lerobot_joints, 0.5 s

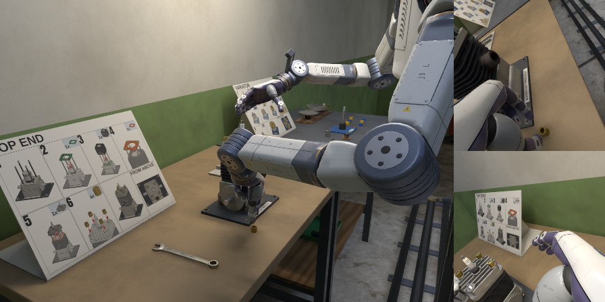R joints 8 52 -23 112 85 -37 29, 490 -161 252, -7 82 -57, 100 9 0, 96, tips 15 -20 119, 21 114 120, 4 115 121, -13 115 118, -28 112 97. L joints 19 37 -40 92 73 -66 -65, 435 154 50, -1 0 -100, -3 100 0, 12, tips 15 -27 125, 15 -66 126, 7 -43 75, -10 -40 66, -21 -39 60. Torso joints 901. Base. Camera 269 975 469, 26 -92 -29, -96 -28 0
{"right_j1.pos": 8.2, "right_j2.pos": 52.3, "right_j3.pos": -22.8, "right_j4.pos": 111.6, "right_j5.pos": 84.6, "right_j6.pos": -37.2, "right_j7.pos": 29.2, "right_grip.pos": 100, "right_thumb_x.pos": 14.7, "right_thumb_y.pos": -20.1, "right_thumb_z.pos": 118.6, "right_index_x.pos": 21.2, "right_index_y.pos": 113.9, "right_index_z.pos": 119.8, "right_middle_x.pos": 3.8, "right_middle_y.pos": 114.5, "right_middle_z.pos": 120.8, "right_ring_x.pos": -12.8, "right_ring_y.pos": 114.8, "right_ring_z.pos": 117.5, "right_little_x.pos": -28.0, "right_little_y.pos": 112.2, "right_little_z.pos": 96.6, "left_j1.pos": 18.6, "left_j2.pos": 36.7, "left_j3.pos": -39.9, "left_j4.pos": 91.6, "left_j5.pos": 73.5, "left_j6.pos": -66.0, "left_j7.pos": -64.9, "left_grip.pos": 13, "left_thumb_x.pos": 14.6, "left_thumb_y.pos": -27.2, "left_thumb_z.pos": 124.8, "left_index_x.pos": 14.9, "left_index_y.pos": -66.0, "left_index_z.pos": 125.5, "left_middle_x.pos": 6.5, "left_middle_y.pos": -43.4, "left_middle_z.pos": 74.7, "left_ring_x.pos": -10.0, "left_ring_y.pos": -40.2, "left_ring_z.pos": 65.9, "left_little_x.pos": -21.3, "left_little_y.pos": -38.9, "left_little_z.pos": 59.6, "t1.pos": 901.4, "forward.pos": 0.0, "left.pos": 0.0, "turn_left.pos": 0.0}

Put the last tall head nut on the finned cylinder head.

{"right_j1.pos": 8.2, "right_j2.pos": 52.3, "right_j3.pos": -22.8, "right_j4.pos": 111.6, "right_j5.pos": 84.6, "right_j6.pos": -37.2, "right_j7.pos": 29.2, "right_grip.pos": 100, "right_thumb_x.pos": 15.6, "right_thumb_y.pos": -20.5, "right_thumb_z.pos": 118.7, "right_index_x.pos": 21.2, "right_index_y.pos": 114.0, "right_index_z.pos": 119.2, "right_middle_x.pos": 3.8, "right_middle_y.pos": 115.0, "right_middle_z.pos": 121.1, "right_ring_x.pos": -12.8, "right_ring_y.pos": 114.9, "right_ring_z.pos": 117.5, "right_little_x.pos": -28.0, "right_little_y.pos": 112.5, "right_little_z.pos": 97.0, "left_j1.pos": 17.4, "left_j2.pos": 34.6, "left_j3.pos": -40.7, "left_j4.pos": 86.9, "left_j5.pos": 72.4, "left_j6.pos": -62.6, "left_j7.pos": -68.6, "left_grip.pos": 13, "left_thumb_x.pos": 14.7, "left_thumb_y.pos": -27.1, "left_thumb_z.pos": 124.8, "left_index_x.pos": 14.6, "left_index_y.pos": -66.4, "left_index_z.pos": 125.5, "left_middle_x.pos": 6.5, "left_middle_y.pos": -43.3, "left_middle_z.pos": 74.7, "left_ring_x.pos": -10.0, "left_ring_y.pos": -40.2, "left_ring_z.pos": 65.9, "left_little_x.pos": -21.0, "left_little_y.pos": -38.8, "left_little_z.pos": 59.6, "t1.pos": 901.4, "forward.pos": -0.1, "left.pos": -0.2, "turn_left.pos": 0.0}
